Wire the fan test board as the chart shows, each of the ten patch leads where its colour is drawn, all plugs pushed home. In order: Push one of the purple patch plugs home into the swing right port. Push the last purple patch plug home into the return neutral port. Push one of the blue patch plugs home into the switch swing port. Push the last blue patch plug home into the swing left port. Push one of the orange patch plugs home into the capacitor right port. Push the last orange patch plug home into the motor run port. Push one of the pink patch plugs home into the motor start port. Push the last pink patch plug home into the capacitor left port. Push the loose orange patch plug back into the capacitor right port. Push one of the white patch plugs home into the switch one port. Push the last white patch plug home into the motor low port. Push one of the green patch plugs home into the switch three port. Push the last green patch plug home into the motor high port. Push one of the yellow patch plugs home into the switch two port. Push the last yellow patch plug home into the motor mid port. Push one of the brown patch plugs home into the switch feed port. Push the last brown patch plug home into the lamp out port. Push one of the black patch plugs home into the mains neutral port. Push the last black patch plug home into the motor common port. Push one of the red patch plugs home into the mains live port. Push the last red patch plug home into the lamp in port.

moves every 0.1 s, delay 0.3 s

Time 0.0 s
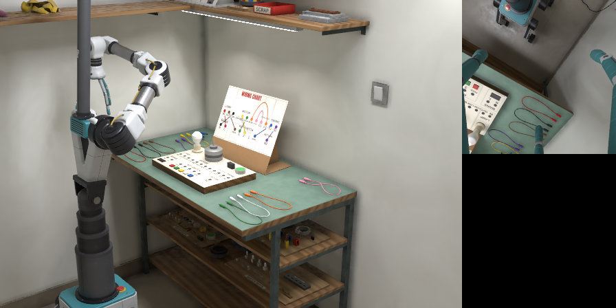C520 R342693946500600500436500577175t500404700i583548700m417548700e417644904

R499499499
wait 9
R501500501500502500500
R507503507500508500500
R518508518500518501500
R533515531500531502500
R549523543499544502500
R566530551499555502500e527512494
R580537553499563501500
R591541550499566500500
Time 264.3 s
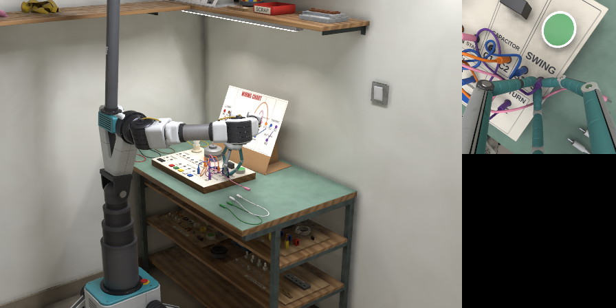C520 R493762917484597520562525425007t500490700i506507698m490502700e502678816

R498499501503482496500t500508497i494491497m513498496e500500499
R499499500502488497500i495491498m514499496
Rt500510497i494490497m516499495
R499499500t500511496i493489496m517498494
Rt500512495i491488495m519497493
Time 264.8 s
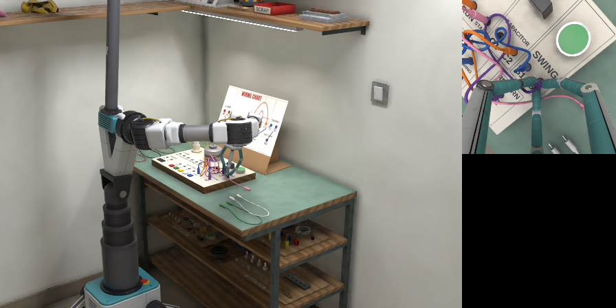C520 R493762918484597520581524446007t500490700i505508698m489501700e502679815

Ri492487495
Rt500509497i494491497m514498496
Rt500503499i498497499m505500499
Rt500499500i501500500m499500500
Rt500499500i501501500m499501500
Rt500498500i502501500m499501500
R498499500500499500500t500498500i502501500m499502500
Rt500496500i505501500m497504500
Ri506500501m498504500
R499499501i505499501m499504500
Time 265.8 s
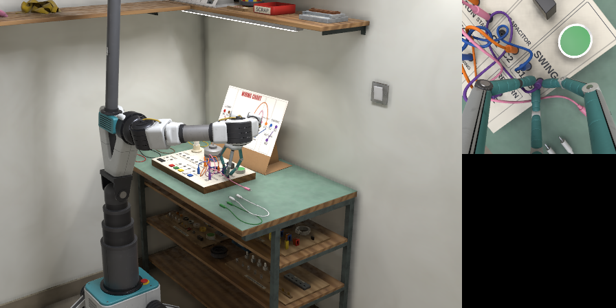C520 R493762917484597520582524448012t500488700i506509699m487502700e502679815

Ri503499501m501503500
hold
R499495500i501500500
R499490499
R499483499
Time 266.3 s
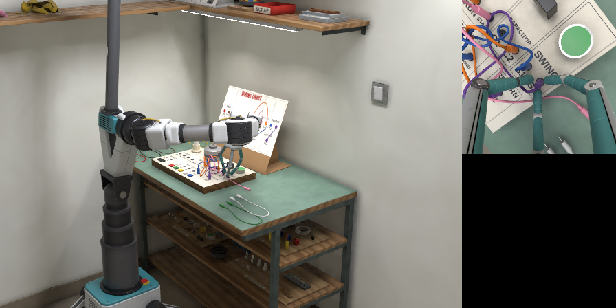C520 R493762918484597520583524449019t500484700i513509699m485507700e502679815

R499477499
R499471499500501500500
R498467501499503500500
R495470504496513499500
R492476508492524498500e500478517
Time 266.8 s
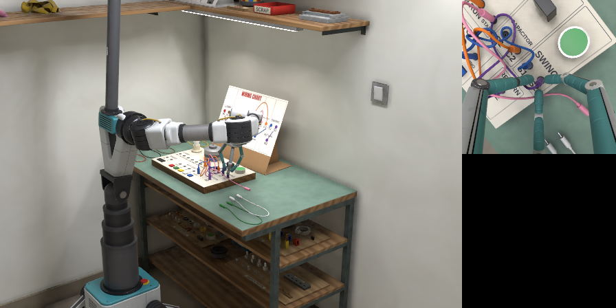C520 R493758917484597520583524449020t500484700i514509700m486508700e502677815

R488484512488537497500e501472529
R487490515486544496500
R486495517485547496500
R487497518486544496500
R488499515490533497500
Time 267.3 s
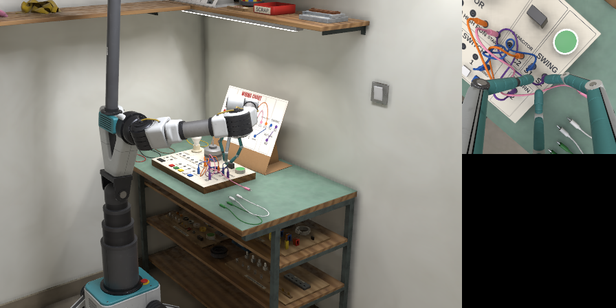C520 R492747919490598516568518429020t500484700i514509700m486508700e501670819

R489502511494520498500
R493502506497509499500
R496501502499504499500
hold
R499499500
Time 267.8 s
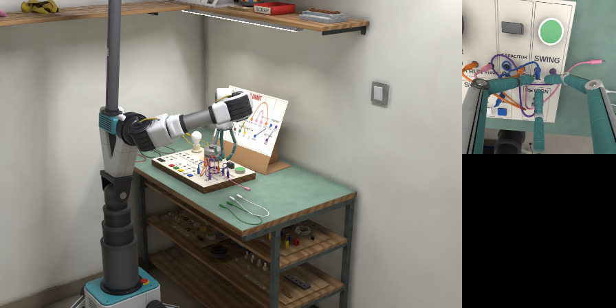C520 R487746925500600500520500402020t500484700i514509700m486508700e501660837

hold
R499499501t500503500i498498500m503499500
R501499506498500502500t500505498i495497498m505497498
R502498513495501505500t500502500i499499500m502499500
R504498524491503509500
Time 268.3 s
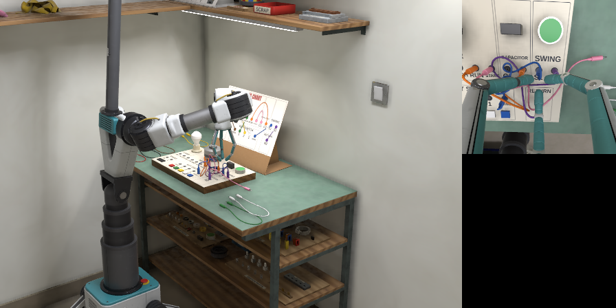C520 R487747925500600499517499401020t500484700i514509700m486508700e501660839

R503498533488504511500i501500501
R500500539487504512500e495509563
R496503541487504512500
R492506540489504511500
R490511536491503509500
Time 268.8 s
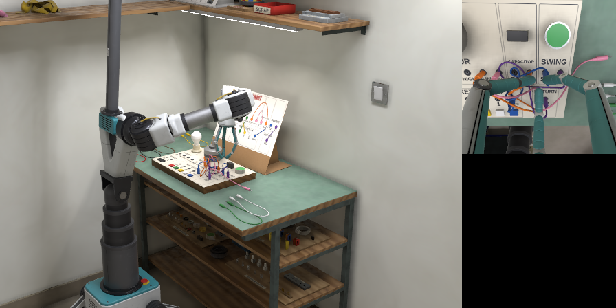C520 R488747932490599489514490401014t500486700i512507699m488507700e501662850

R490515528493502507500
R489518518496502504500
R489521508498501502500
R491523502
R492523499
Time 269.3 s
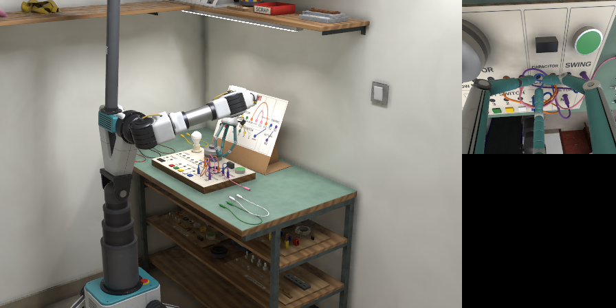C520 R484751947474593475512477403014t500486700i512506699m488507700e497668875

R493521499
R494517498
R495514498
R496510498
R497507499
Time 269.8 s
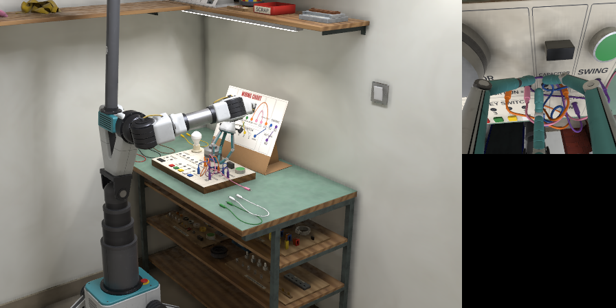C520 R480760948473593474512476404014t500486700i512506699m488507700e497674879

hold
hold
hold
Rt500503500i498499500m503498500
R499500500t500505500i496498500m505497500
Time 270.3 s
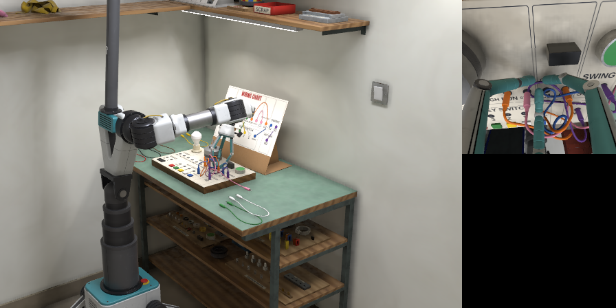C520 R480764947473593474512476404014t500487700i512506699m488507700e497677879

R499501500t500506500i496498500m505497500
Rt500506500i496498500m505497500
R498501500t500506500i495497500m505497500
Rt500506500m505497500
Rt500506499i495497499m506496499
Rt500507499i494496499m507496499
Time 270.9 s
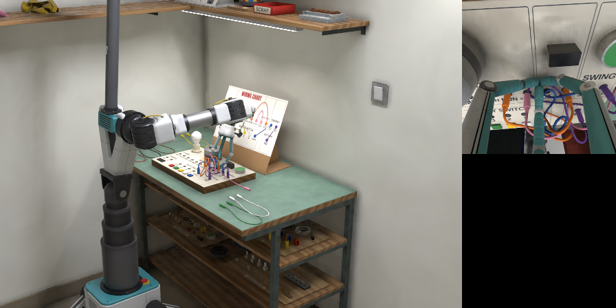C520 R480765947473593474512476404002t500494700i507504700m494503700e497677879

hold
Ri493496499
Rt500506497i493496497m508494496
Rt500511495i488493494m514491493
Rt500513495i486491493m516489492
Rt500512496i487492494m515490493
R499500498t500511496i488492495m513491494
R500500497
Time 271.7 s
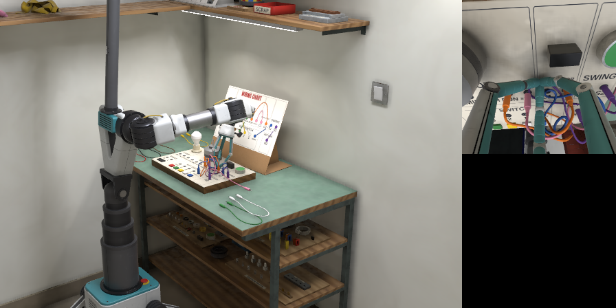C520 R480765948473593474512476404000t500496700i505503701m497504701e497677879

R502499496
R505498494m514491494
R507496493t500513496i486492494m515490493
R508492493
R507489493
R506487494t500512495
R505486495
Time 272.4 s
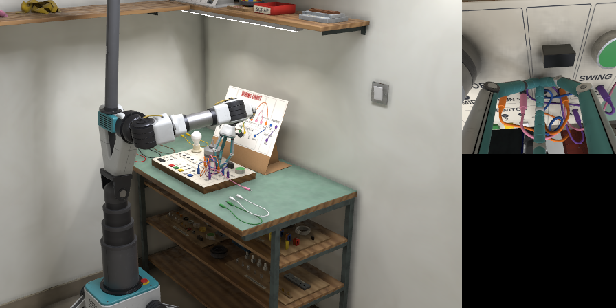C520 R481765946473593474512476404000t500496700i505503701m496504701e498677877

R505485496
R504486497
R503489498t500501499i497498499m502497498
R501492498m501498498
R500495499m503498498
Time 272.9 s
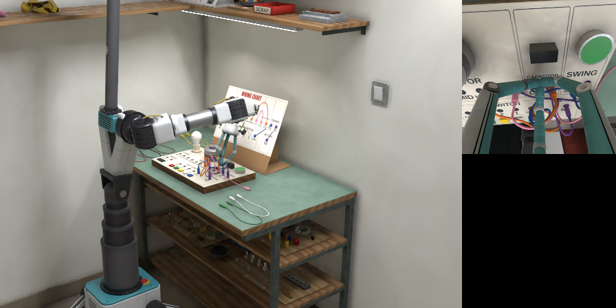C520 R485760943473593474512476404000t500496700i505503701m496504701e499674874

Rt500505498i493496497m506496497
Rt500506498m507495497
Rm507495497
Ri493496497
hold
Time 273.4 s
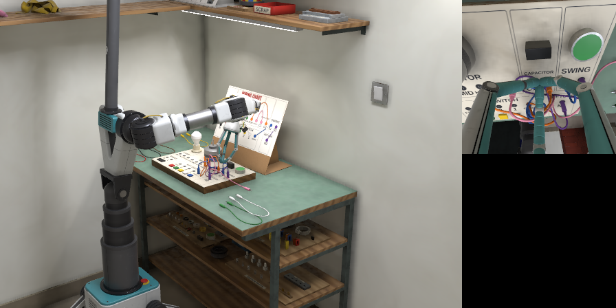C520 R486757943473593474512476404000t500495700i505503701m495504701e499673873

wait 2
Rt500505498
hold
Rm507495497
Rm508495497
hold
R499496500t500504498i494497497m506496497
R500491499t500498499i500501498m500500498e499493500
R501483497t500491499i507504499m493504499e500491496
R502476494501500499500t500489500i509505500m491505500e500485491
R502474486504501495500m493504500e504482476
R501476476509501490500t500497500i503502500
R500483464513502485500
R499490456516502482500t500501500i499499500m500499500
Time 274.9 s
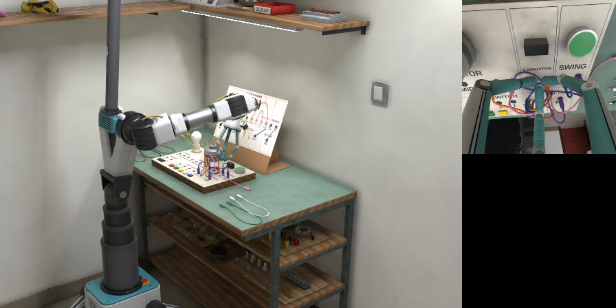C520 R486753942473593474512476404013t500487699i511507699m490507700e499670872

R496496454516502483500
R492500458513501487500
R490503467508501492500
R491505478
R493504487
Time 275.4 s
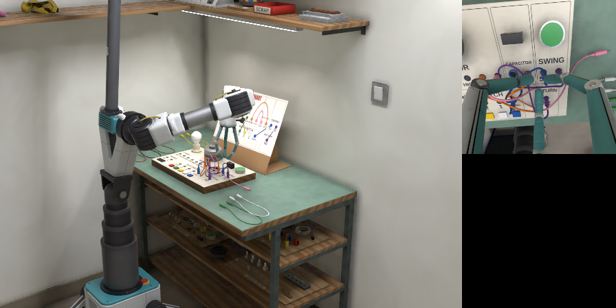C520 R489747928493599492506493400018t500484699i513508700m487508699e501660846

hold
R497500498
hold
hold
R499503499
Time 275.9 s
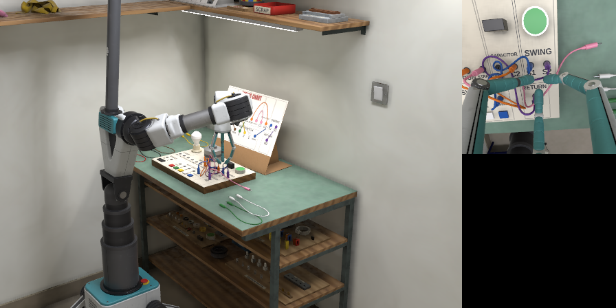C520 R486748919500600500505500400018t500484699i513507700m487507699e501660833

R499508498
R500516497
R500521496e502507497
R500522497e502507499
R499519498e502507499
R499515499i504501501
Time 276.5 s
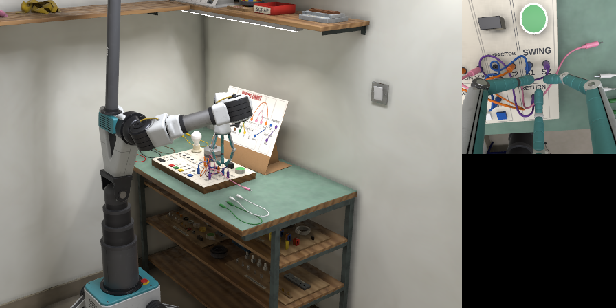C520 R486751918500600500505500400018t500484699i513507700m487507699e501662833

R500512499i505502502
R500508499t500502500i503500502m502499500
Rt500504500i501499502m504498500
R499504500t500504500m504498500
Rt500504500i501501503m504498500
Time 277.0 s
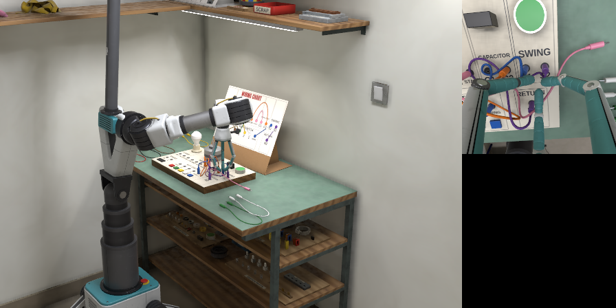C520 R487758917500600500505500400014t500485699i508506697m487507699e502664833

Rt500504500i501501503m504498500
Rt500504500i501501503m504498500
Rt500504500i500500502m504498500
Rt500504500i499500502m504497500
Rt500505500m505497500
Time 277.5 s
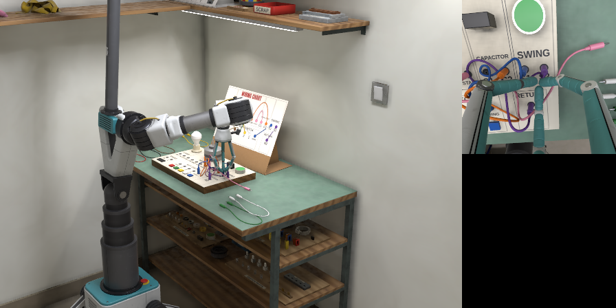C520 R487759917500600500505500400003t500491699i506503697m492504699e502664833

Rt500505500m506497500
Rt500506500i498499502m507496499
Rt500507499i498499501m506496498
Ri497498501
Ri495496499
hold
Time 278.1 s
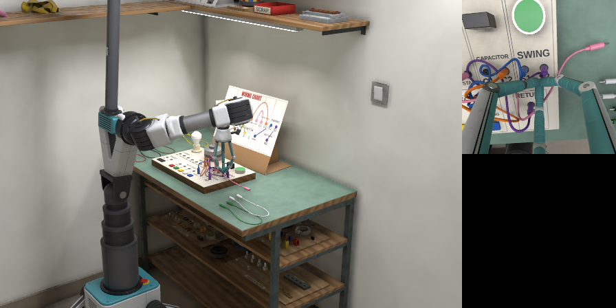C520 R487759917500600500505500400000t500495701i506504700m495504702e502664833

Ri494495499
Ri494495499
Rt500507497i495496497m508494496
Rt500511496i491494495m512492494
Ri490493495m513492494
Rt500511496
Rt500509496i492494496m510493495
Rt500501498i498498498m503497497
Rt500492499i505502499m495501498
Rt500490499i507503499m492503498
Ri508503500
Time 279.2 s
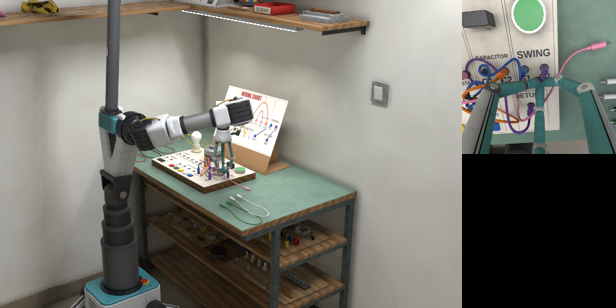C520 R487760917500600500505500400000t500496701i505504700m496504701e502664833

Rt500495500i507502501
Rt500496500i503501500
Ri499500500
R498496501
R498492501
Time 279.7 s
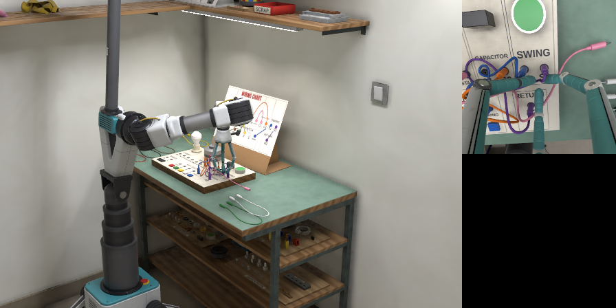C520 R487760917500600500505500400017t500486699i514508700m488507699e502664833

R499485502
R499477502
R500470507500499500500
R500465513500497500500t500501500i500499500
R500467523500489500500t500501500i499499500m501500500
R499474534500478501500t500505499i493496498m506496498
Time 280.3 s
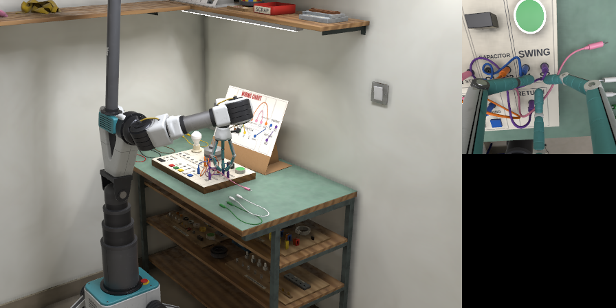C520 R487756917500600500505500400017t500484699i512508700m488507699e502663832

R497482542500466503500t500502500i499500500m501500500e500499540
R495490548499456504500t500502499i497498499m503498499e500503547
R491496548500451504500t500499501i503502501m497502501
R485501545500448504500m498501501
R481507538501450504500
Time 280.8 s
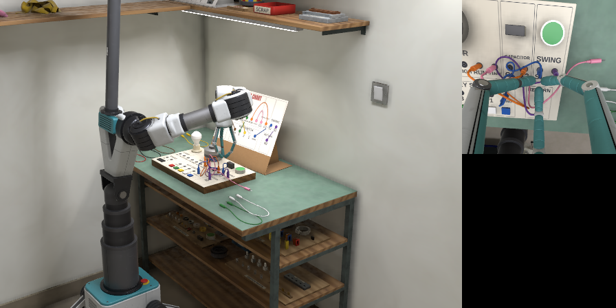C520 R487744928498600499526500403009t500488699i508505699m491505698e501659841

R479512531501455504500
R481519522501465503500
R485525513501477502500e500516518
R489530506500488501500e501515510
R493531501e502515506
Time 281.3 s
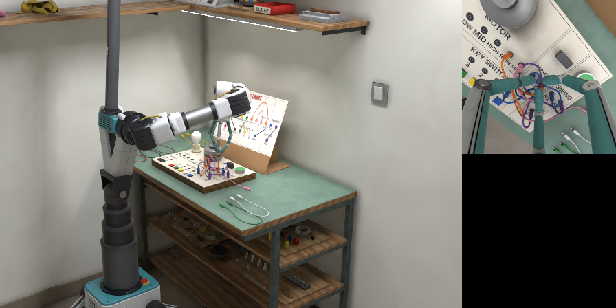C520 R481745946493600496584503445014t500487700i511507699m489507699e500664861

R495528500e502513503
R496523499e502512502
R497519499
R497516499
R498513499
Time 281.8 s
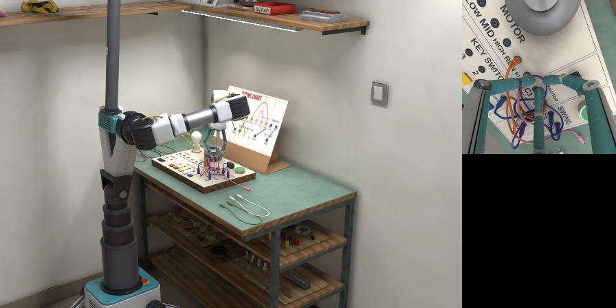C520 R477757949492600494593505464014t500487700i511507699m489507699e500670867

R498510499
R498506499
R498502500
hold
hold
